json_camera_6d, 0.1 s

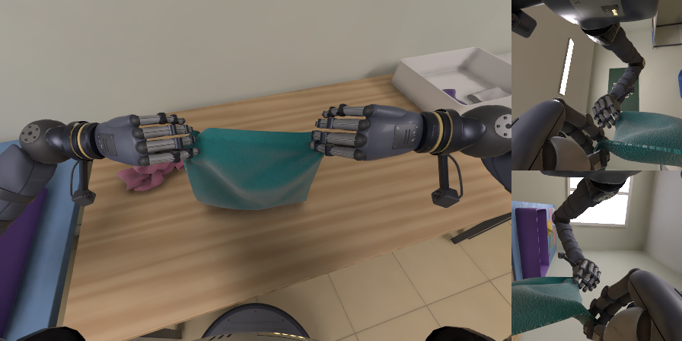R 112 -52 386, -70 -17 69, -71 21 -67, 0, tips 18 43 123, 22 59 127, 4 54 125, -12 49 122, -28 51 109. L -121 -45 403, 82 -17 54, -57 -22 79, 0, tips 19 -45 122, 24 -61 127, 4 -55 125, -13 -51 122, -28 -53 109. Base. Head 0 53. Camera 1412, 0 -61 -80
{"right": {"position": [0.112, -0.052, 0.386], "rotation": [0.028, 0.962, 0.272, -0.711, 0.210, -0.671], "gripper": 0.000, "thumb": [0.018, 0.043, 0.123], "index": [0.022, 0.059, 0.127], "middle": [0.004, 0.054, 0.125], "ring": [-0.012, 0.049, 0.122], "little": [-0.028, 0.051, 0.109]}, "left": {"position": [-0.121, -0.045, 0.403], "rotation": [0.021, 0.960, 0.278, -0.568, -0.217, 0.794], "gripper": 0.000, "thumb": [0.019, -0.045, 0.122], "index": [0.024, -0.061, 0.127], "middle": [0.004, -0.055, 0.125], "ring": [-0.013, -0.051, 0.122], "little": [-0.028, -0.053, 0.109]}, "base": [0.000, 0.000, 0.000], "head": [-0.001, 0.920]}

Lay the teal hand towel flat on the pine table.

{"right": {"position": [0.112, -0.028, 0.388], "rotation": [0.034, 0.966, 0.257, -0.717, 0.202, -0.667], "gripper": 0.000, "thumb": [0.019, 0.069, 0.110], "index": [0.020, 0.039, 0.118], "middle": [0.004, 0.047, 0.121], "ring": [-0.012, 0.049, 0.122], "little": [-0.028, 0.051, 0.109]}, "left": {"position": [-0.120, -0.021, 0.405], "rotation": [0.015, 0.965, 0.261, -0.585, -0.203, 0.785], "gripper": 0.000, "thumb": [0.018, -0.067, 0.110], "index": [0.020, -0.041, 0.119], "middle": [0.004, -0.048, 0.121], "ring": [-0.013, -0.050, 0.122], "little": [-0.028, -0.053, 0.109]}, "base": [0.000, 0.000, 0.000], "head": [-0.001, 0.922]}
